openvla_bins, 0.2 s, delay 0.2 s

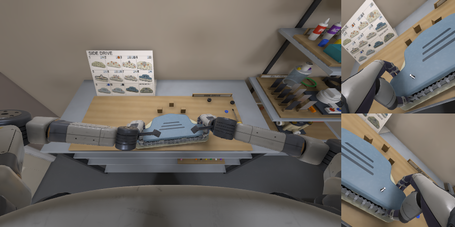R 167 82 668, -1 58 81, -10 -81 58, 59, tips 15 10 125, 24 85 125, 6 83 125, -10 43 56, -22 42 51. L -148 111 649, 0 58 81, 12 81 -58, 59, tips 15 -10 124, 24 -86 126, 6 -83 125, -10 -43 56, -22 -42 51. Base. Head 0 54. Camera 674, 0 -58 -81

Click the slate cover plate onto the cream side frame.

128 128 128 128 128 128 117 128 128 128 128 128 128 128 128 128 128 128 128 128 128 128 128 128 129 128 128 129 119 128 128 128 128 128 128 128 128 128 128 128 128 128 128 128 128 128 128 128 128
